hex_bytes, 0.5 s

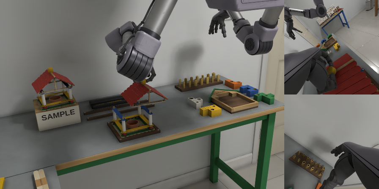R 393 311 1614, 0 100 0, -39 0 92, 96, tips 15 -12 123, 26 105 124, 5 106 125, -16 106 122, -40 102 103. L -13 428 1207, -1 100 0, -92 -1 -39, 8, tips 15 -29 108, 22 -59 110, 5 -45 63, -12 -42 56, -28 -40 51. Base. Camera 628, -2 37 93, 100 5 0

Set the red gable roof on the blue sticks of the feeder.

800800800800800800000800800800800800800800800800800800800800800800865AEB9067F780F7D4FFF800800800800800800800800800800800800800800800800800800
